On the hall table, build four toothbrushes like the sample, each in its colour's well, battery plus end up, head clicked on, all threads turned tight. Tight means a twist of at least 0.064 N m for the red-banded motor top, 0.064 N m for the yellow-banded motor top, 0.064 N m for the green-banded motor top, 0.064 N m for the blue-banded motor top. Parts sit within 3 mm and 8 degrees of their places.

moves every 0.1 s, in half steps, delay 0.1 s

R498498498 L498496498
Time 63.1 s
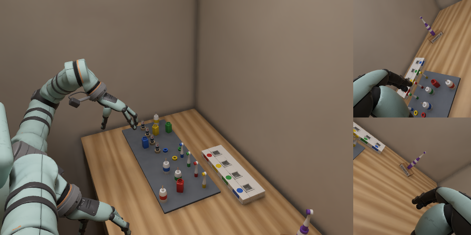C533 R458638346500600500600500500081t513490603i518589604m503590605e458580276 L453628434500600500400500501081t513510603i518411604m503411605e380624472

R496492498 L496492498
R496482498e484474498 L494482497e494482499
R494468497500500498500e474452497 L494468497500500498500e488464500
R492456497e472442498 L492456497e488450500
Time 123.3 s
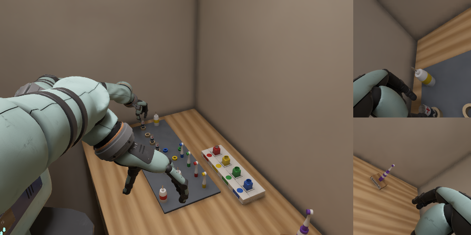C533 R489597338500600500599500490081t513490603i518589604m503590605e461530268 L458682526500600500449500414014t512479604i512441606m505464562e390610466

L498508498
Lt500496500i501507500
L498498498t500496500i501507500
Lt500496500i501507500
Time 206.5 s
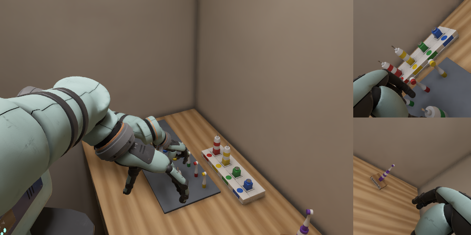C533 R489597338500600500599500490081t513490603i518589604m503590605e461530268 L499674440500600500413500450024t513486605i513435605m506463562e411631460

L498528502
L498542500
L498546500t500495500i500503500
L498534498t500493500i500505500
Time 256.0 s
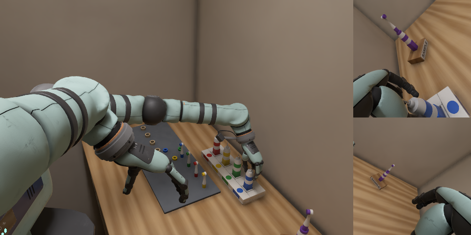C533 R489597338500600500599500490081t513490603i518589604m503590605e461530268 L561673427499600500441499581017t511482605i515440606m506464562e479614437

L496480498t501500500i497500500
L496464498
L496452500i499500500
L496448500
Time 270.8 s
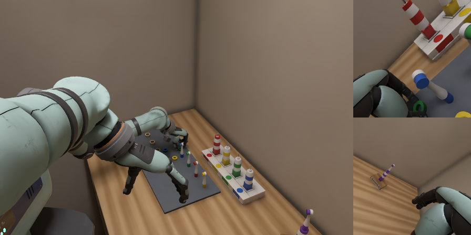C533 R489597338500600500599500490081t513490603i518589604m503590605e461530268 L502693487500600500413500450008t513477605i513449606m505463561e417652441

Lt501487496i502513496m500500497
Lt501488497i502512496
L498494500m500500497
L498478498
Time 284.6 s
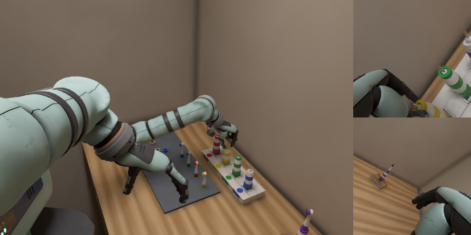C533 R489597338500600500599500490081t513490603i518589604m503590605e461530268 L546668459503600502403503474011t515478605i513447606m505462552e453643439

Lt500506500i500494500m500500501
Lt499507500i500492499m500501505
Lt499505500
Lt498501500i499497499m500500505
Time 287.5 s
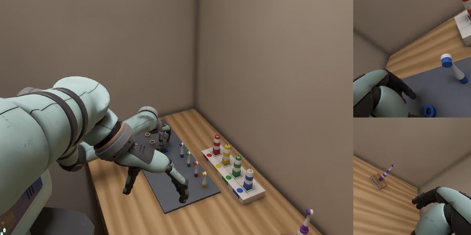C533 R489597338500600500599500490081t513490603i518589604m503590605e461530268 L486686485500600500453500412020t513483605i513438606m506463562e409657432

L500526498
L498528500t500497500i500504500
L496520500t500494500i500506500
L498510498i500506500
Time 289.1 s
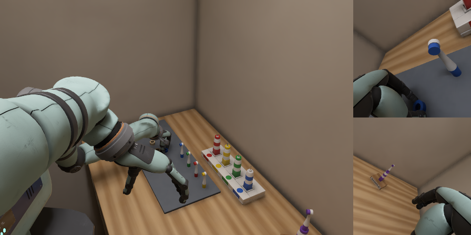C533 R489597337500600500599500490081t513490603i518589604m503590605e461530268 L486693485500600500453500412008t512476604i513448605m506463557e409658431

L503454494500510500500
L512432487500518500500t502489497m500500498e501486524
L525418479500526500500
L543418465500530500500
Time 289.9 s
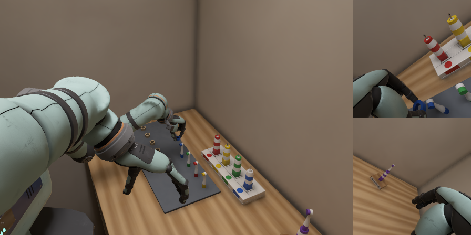C533 R489597338500600500599500490081t513490603i518589604m503590605e461530268 L504667471499600501423500436008t513476604i513448605m506463554e420653439

L578466437498532500500
L579474435500534498500
L579478433500534498500
L579482433498532500500
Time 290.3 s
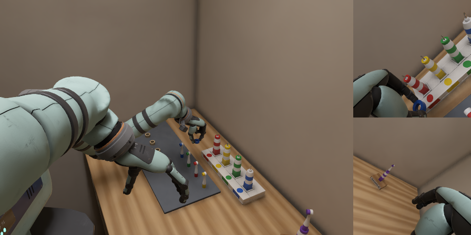C533 R489597338500600500599500490081t513490603i518589604m503590605e461530268 L522662457500600501409500457008t513476604i513448605m506463554e435650439

L581486434498532500500
L581488434498532498500
L581490434498532498500
L581492434500534498500
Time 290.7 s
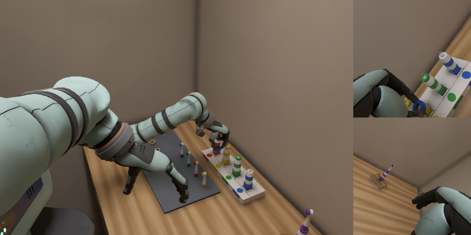C533 R489597338500600500599500490081t513490603i518589604m503590605e461530268 L540660443499600500402499481008t513476604i513448605m506463554e450645437

L581492434500534498500
L574494439498530498500
L563496447498524498500
L545500461500518498500
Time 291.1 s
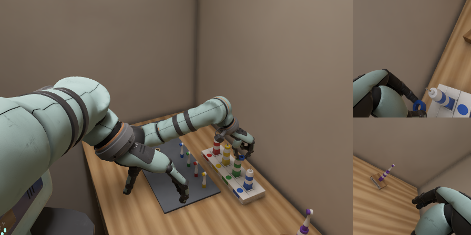C533 R489597337500600500599500490081t513490603i518589604m503590605e461530269 L557659430499600500400499503008t513476604i513448605m506463554e464639432

L527504475500512498500
L512502487
L501498494
hold
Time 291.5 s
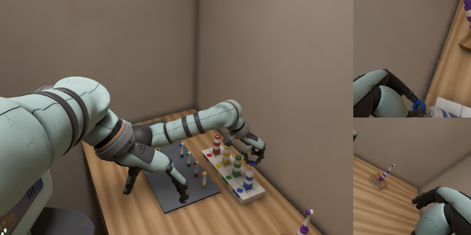C533 R489597338500600500599500490081t513490603i518589604m503590605e461530269 L561660427500600500400500509008t513476604i513448605m506463554e467637430

hold
L498502498
L498510498502500500500
L496518498
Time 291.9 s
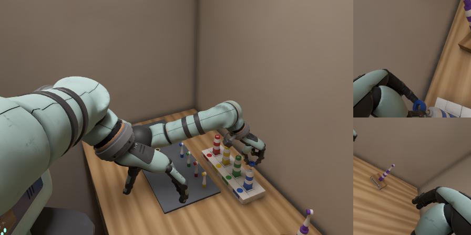C533 R489597337500600500599500490081t513490603i518589604m503590605e461530268 L561662427500600501400500509008t513476604i513448605m506463554e467638429

L496522500
L498518500
L498514498
L496512498
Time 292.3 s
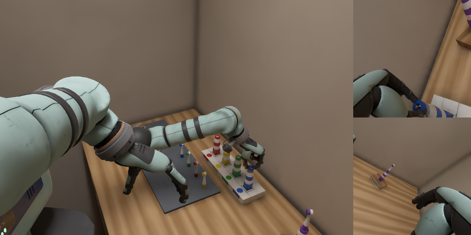C533 R489597338500600500599500490081t513490603i518589604m503590605e461530269 L561667427500600501400500509008t513476604i513448605m506463554e466639429

L496508498
L498502498
hold
hold
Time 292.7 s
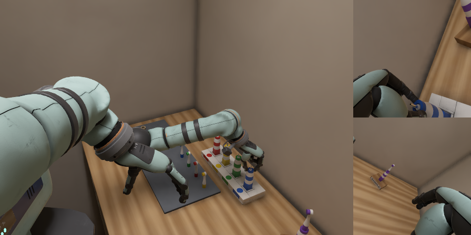C533 R489597337500600500599500490081t513490603i518589604m503590605e461530269 L561668427500600501400500509008t513476604i513448605m506463554e466639429

Lt502492498i501507498m500500499
L498494498t500497499i500502499
Lt500501500i500499500m500500501
Lt500501500i500499500m500500501
Lt500502500i500499500
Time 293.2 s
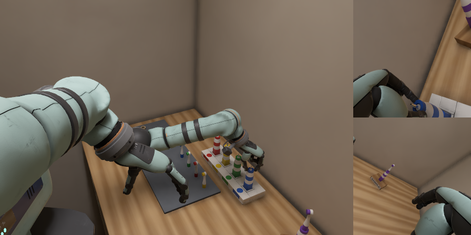C533 R489597338500600500599500490081t513490603i518589604m503590605e461530269 L561668427500600501400500509010t513477604i513446605m506463554e466639429

Lt500502500i500498500
Lt500505500i500494500m500500501
Lm500499503
Lt500502500m500501506
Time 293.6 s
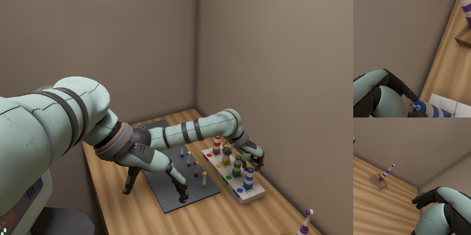C533 R489597338500600500599500490081t513490603i518589604m503590605e461530269 L561668427500600501400500509015t513481604i513442605m506463555e466639429

Li500498500m499501506
L496484500t500496500i500503500m499501505
L496466500502498498500t501492499i501507499m500500501
L482454512502494498500t500499500i500501500m500500502
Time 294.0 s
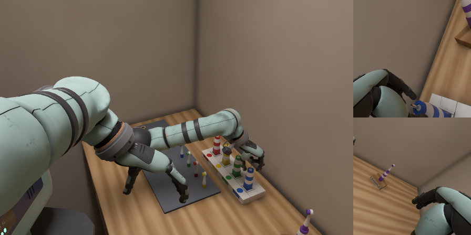C533 R489597338500600500599500490081t513490603i518589604m503590605e461530269 L561666427500600501400500509015t513480604i513441605m505464561e466639429

L458454531500488500500t500501500i499500500
L437466549498484500500i499498500
L424484559498482502500e446524529
L417494566500482502500
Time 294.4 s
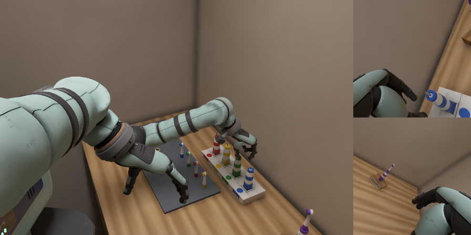C533 R489597337500600500599500490081t513490603i518589604m503590605e461530269 L551658435501600501400501499014t513479604i512442605m505464563e457642435

L417500566500482500500
L417502566500482500500
L417504566500480502500
L417504566500480502500
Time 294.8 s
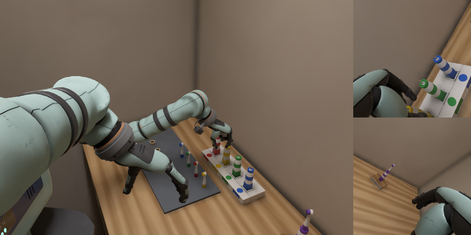C533 R489597338500600500599500490081t513490603i518589604m503590605e461530268 L533659450501600501401501485014t513479604i512442605m505464563e441646442

L417508566500482502500
L417512566500482500500e430510509
L417516564500482500500e431512503
L426524559500482502500e437510500
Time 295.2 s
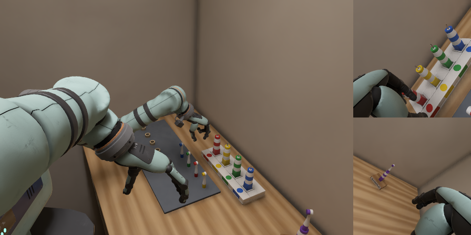C533 R489597338500600500599500490081t513490603i518589604m503590605e461530268 L515662465501600500404501471014t513479604i512442605m505464563e425648445

L437532549500484502500
L453536534500488500500
L473536519502492500500
L489526507502494500500
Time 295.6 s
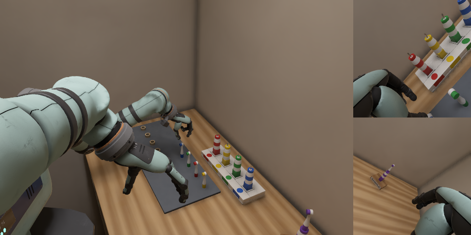C533 R489597338500600500599500490081t513490603i518589604m503590605e461530268 L503670474500600500408500461014t513479604i512442605m505464563e416650443

hold
hold
hold
hold
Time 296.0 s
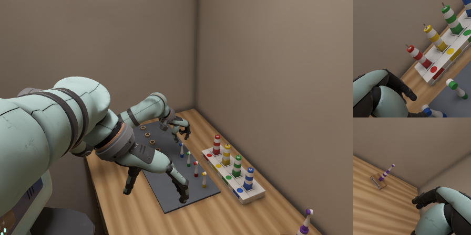C533 R489597337500600500599500490081t513490603i518589604m503590605e461530268 L503672475500600500409500459014t513479604i512442605m505464563e415651443

L498512498500498500500
L498526498t500498500i500502500
L498524498t500495500i500504500
L498516498
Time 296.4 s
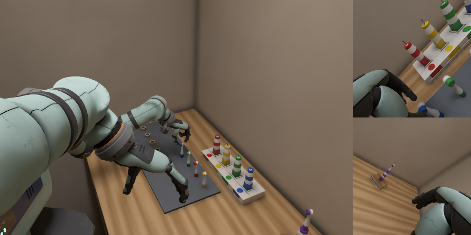C533 R489597338500600500599500490081t513490603i518589604m503590605e461530268 L503677475500600500409500459011t513478604i513444605m505464563e415652441

Lt500496500i500504500
Lt500497500i501504500
Lt500497500i501504500
Lt500497500i501504500
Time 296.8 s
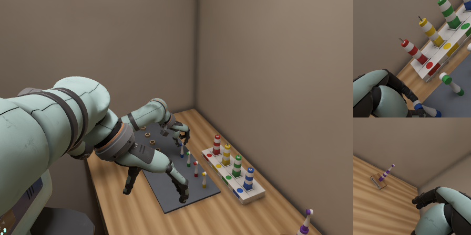C533 R489597338500600500599500490081t513490603i518589604m503590605e461530268 L503678475500600500409500459005t513473604i513448605m505464563e415652441

Lt500496500i500504500
Lt500499499i500502499
L498494500t500494498i500506498m500500498
L498478500t501489496i502511496m500500497
L500456496t501487496i502512496
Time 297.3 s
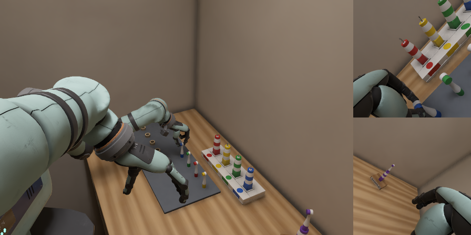C533 R489597338500600500599500490081t513490603i518589604m503590605e461530268 L503678475500600500409500459002t513472604i513450605m505464562e415652441

L505434491m500500497
L514418484m500500497e532484520
L530416471
L545424459m500500497
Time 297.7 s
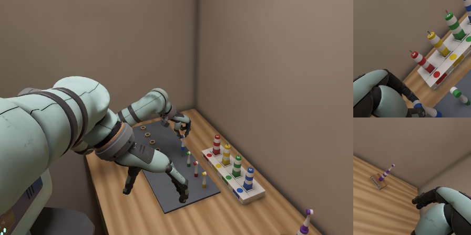C533 R489597338500600500599500490081t513490603i518589604m503590605e461530268 L506663473500600500409500459001t513471604i514451605m505464558e421648445

L557436451
L564448443
L566458438m500500498
L569466436
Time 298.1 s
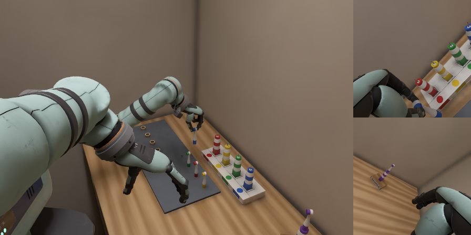C533 R489597338500600500599500490081t513490603i518589604m503590605e461530268 L519651462500600501409500459001t513471604i513451605m505463556e437644446

L570472436
L570478436m500499498e577488467
L571484434
L573488433
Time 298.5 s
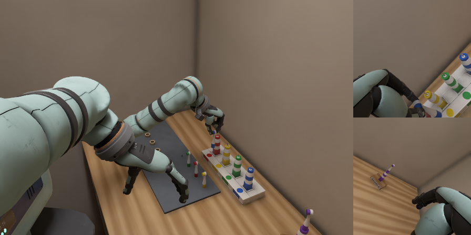C533 R489597338500600500599500490081t513490603i518589604m503590605e461530268 L535646448499600500409500458002t513471604i513451605m505463553e454641440

L573490435
L571492434
L566494440
L557496449
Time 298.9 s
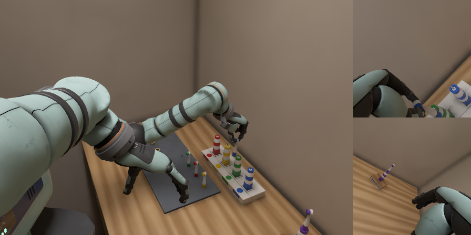C533 R489597337500600500599500490081t513490603i518589604m503590605e461530268 L551645434499600501409500459002t513471604i513451605m505462553e468636431

L539500463498502498500
L523502475
L510500487
hold
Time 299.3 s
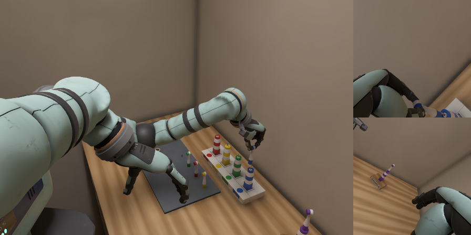C533 R489597337500600500599500490081t513490603i518589604m503590605e461530269 L560645426500600500409500459002t513471604i513451605m505462553e472634427

hold
hold
L498502500502496496500
L496506498505494495500
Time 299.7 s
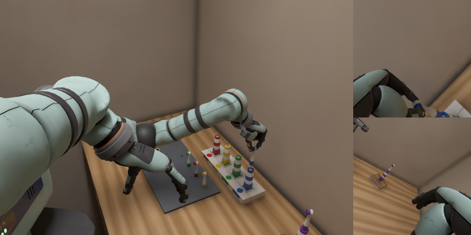C533 R489597338500600500599500490081t513490603i518589604m503590605e461530268 L560646427501600501409501458002t513471604i513451605m505462553e472634427

L496510498502496496500
L498510500
hold
hold
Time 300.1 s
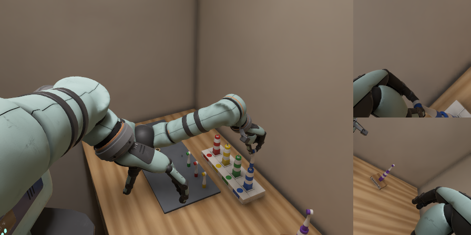C533 R489597338500600500599500490081t513490603i518589604m503590605e461530268 L560648427503600501410503457002t513471604i513451605m505462553e471636427

hold
L496502498500498498500t502482493i503518492
L496506498500498496500t503479491i504521490
L496510498t503478491i504522490
L498512498
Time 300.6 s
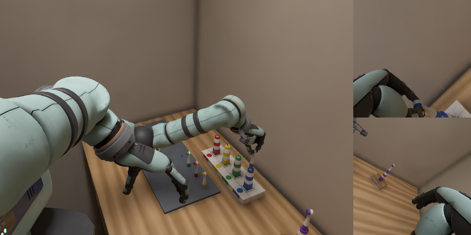C533 R489597337500600500599500490081t513490603i518589604m503590605e461530269 L560649427504600502410505456001t513470604i514451605m505462553e470637427

L498514498
L500512500
hold
Lt502483494i503517493
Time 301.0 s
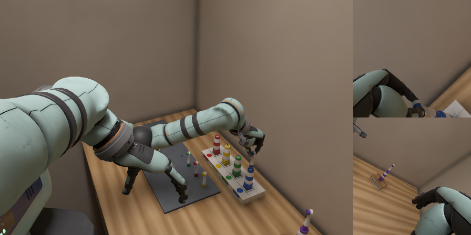C533 R489597337500600500599500490081t513490603i518589604m503590605e461530269 L560650426505600502410505456001t513470604i513451605m505462553e469637427

L498502500t501494498i501506498
L498496500t500501500i500499500
L498492500t500501500i500499500
L498490498t500502500i500499500
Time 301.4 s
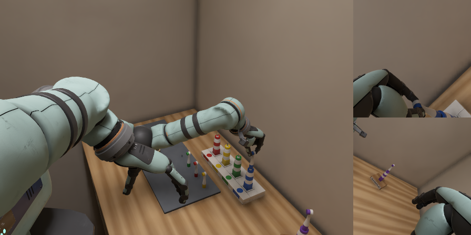C533 R489597337500600500599500490081t513490603i518589604m503590605e461530269 L560650427504600502410504456004t513472604i513449605m505462553e470637427

L498490498t500502500i500498500
Lt500505500i500495500m500500501
Lm500500502
Lm500501506
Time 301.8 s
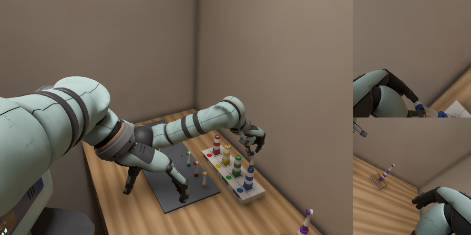C533 R489597337500600500599500490081t513490603i518589604m503590605e461530268 L560649427504600502410505456010t512476604i513445605m505462553e470637427

Lt500502500m500500505
Lm500500503
L496494500i499499500m500500502
L490484503m500500502
